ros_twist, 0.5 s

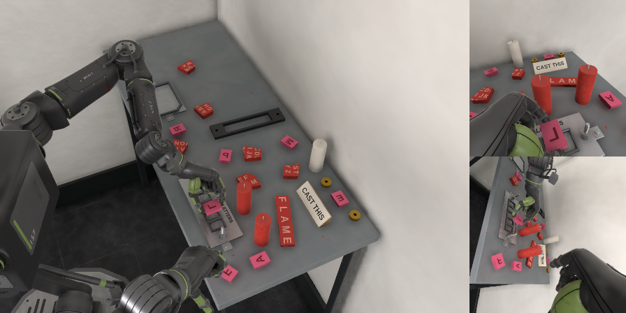R 510 -173 216, 50 5 -87, 14 98 14, 72, tips 15 -12 123, 16 105 124, 6 44 75, -10 40 66, -21 39 60. L 491 116 61, 21 -48 -85, -90 -43 2, 24, tips 16 -20 124, 16 -73 125, 6 -45 63, -10 -43 56, -22 -42 51. Base. Camera 551 -611 1116, 0 65 -76, 100 0 0

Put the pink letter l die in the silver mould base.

right_twist: {linear: {x: 0.000, y: 0.000, z: 0.000}, angular: {x: 0.00, y: 0.00, z: 0.00}}
right_gripper: {position: 0.072}
right_thumb: {thumb_x: 0.000, thumb_y: 0.000, thumb_z: 0.000}
right_index: {index_x: 0.000, index_y: 0.000, index_z: 0.000}
right_middle: {middle_x: 0.000, middle_y: 0.000, middle_z: 0.000}
right_ring: {ring_x: 0.000, ring_y: 0.000, ring_z: 0.000}
right_little: {little_x: 0.000, little_y: 0.000, little_z: 0.000}
left_twist: {linear: {x: 0.001, y: 0.001, z: -0.011}, angular: {x: 0.00, y: 0.00, z: 0.00}}
left_gripper: {position: 0.009}
left_thumb: {thumb_x: 0.000, thumb_y: 0.000, thumb_z: 0.000}
left_index: {index_x: 0.000, index_y: 0.000, index_z: 0.000}
left_middle: {middle_x: 0.000, middle_y: 0.000, middle_z: 0.000}
left_ring: {ring_x: 0.000, ring_y: 0.000, ring_z: 0.000}
left_little: {little_x: 0.000, little_y: 0.000, little_z: 0.000}
cmd_vel: {linear: {x: 0.000, y: 0.000}, angular: {z: 0.000}}
